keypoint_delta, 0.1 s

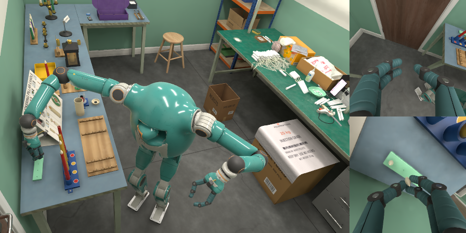R -581 1174 842, 0 99 -16, 86 -8 -51, 0, tips 0 -10 144, 12 11 147, -12 2 144. L 228 983 558, -61 73 -31, -57 -14 81, 24, tips 0 21 145, 12 -20 146, -12 -20 146. Base. Camera 1260, 10 67 73, 99 -14 0

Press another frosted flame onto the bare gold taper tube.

R517451495500500499500500499t500506497i500491497m500500500 L500500500498499504503501496t500500500i500500500m500500500 B500500500
